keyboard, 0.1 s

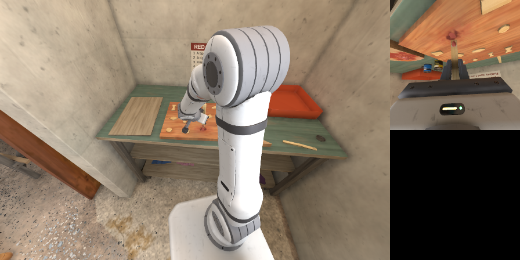R 45 509 565, 37 73 58, -84 0 54, 16. Base. Camera 626, 0 73 68, 100 0 0

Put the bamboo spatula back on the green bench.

> r2 x8
